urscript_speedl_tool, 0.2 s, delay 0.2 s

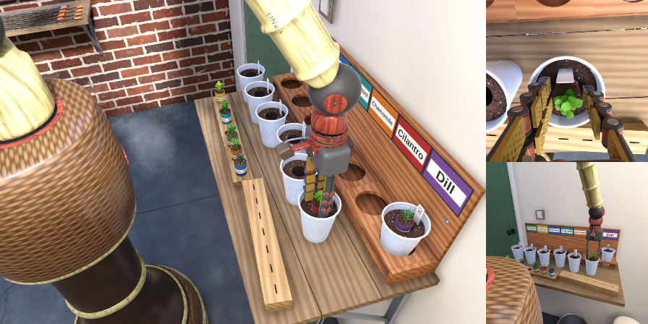R 126 599 482, 0 100 0, 24 0 -97, 39. Base. Camera 722, -4 70 71, 100 6 0

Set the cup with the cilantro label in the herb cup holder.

speedl(in_tool([0.003, 0.001, -0.071, 0.02, 0.17, -0.13]), a=5)
rq_move(180)
set_base([0.000, 0.000, 0.00])
